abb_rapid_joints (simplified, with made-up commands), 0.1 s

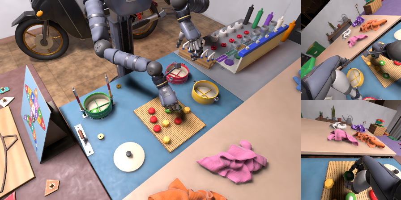R joints 45 17 -40 65 19 -52 62, 732 -142 97, 21 37 -91, 92 -39 5, 17, tips 15 23 124, 15 68 125, 7 44 67, -10 42 59, -22 40 53. L joints 72 11 -62 90 35 -98 61, 600 -13 294, 0 0 -100, -100 0 0, 96, tips 15 12 123, 21 -106 124, 4 -106 125, -13 -107 122, -28 -104 102. Torso joints 719. Base. Camera 1122 -573 818, -53 37 -76, 56 83 1
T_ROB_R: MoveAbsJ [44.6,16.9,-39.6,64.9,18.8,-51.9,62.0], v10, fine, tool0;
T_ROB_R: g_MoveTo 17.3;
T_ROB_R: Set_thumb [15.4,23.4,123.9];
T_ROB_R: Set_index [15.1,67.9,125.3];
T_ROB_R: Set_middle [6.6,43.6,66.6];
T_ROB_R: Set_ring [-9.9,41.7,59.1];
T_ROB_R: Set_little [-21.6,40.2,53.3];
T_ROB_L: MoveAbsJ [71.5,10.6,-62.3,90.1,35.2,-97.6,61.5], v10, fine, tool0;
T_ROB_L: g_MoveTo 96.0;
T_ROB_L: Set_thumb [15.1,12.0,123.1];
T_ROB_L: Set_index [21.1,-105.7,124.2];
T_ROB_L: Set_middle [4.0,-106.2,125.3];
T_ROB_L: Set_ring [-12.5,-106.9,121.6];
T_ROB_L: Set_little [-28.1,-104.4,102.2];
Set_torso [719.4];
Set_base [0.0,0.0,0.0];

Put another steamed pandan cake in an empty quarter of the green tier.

T_ROB_R: MoveAbsJ [45.9,15.6,-39.8,60.7,19.6,-50.1,60.8], v300, fine, tool0;
T_ROB_R: g_MoveTo 2.7;
T_ROB_R: Set_thumb [16.0,28.6,123.1];
T_ROB_R: Set_index [16.1,63.4,124.5];
T_ROB_R: Set_middle [6.6,43.6,66.5];
T_ROB_R: Set_ring [-10.0,41.0,59.7];
T_ROB_R: Set_little [-21.2,40.2,53.6];
T_ROB_L: MoveAbsJ [71.5,10.1,-62.4,87.3,35.3,-95.8,60.2], v300, fine, tool0;
Set_base [-24.8,0.0,-0.1];
